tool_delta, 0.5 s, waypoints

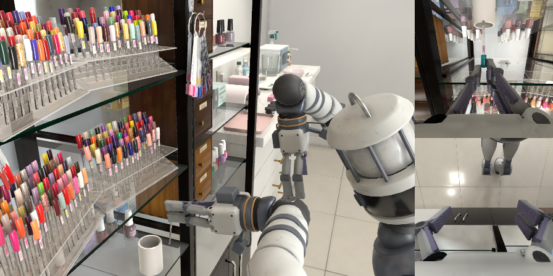R 218 412 801, 17 98 -7, -38 0 -92, 120. L -61 399 673, -90 18 41, -41 0 -91, 10. Camera 1368, 0 34 94, 100 0 0

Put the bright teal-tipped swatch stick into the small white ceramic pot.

R500500500 L510500544500499500498
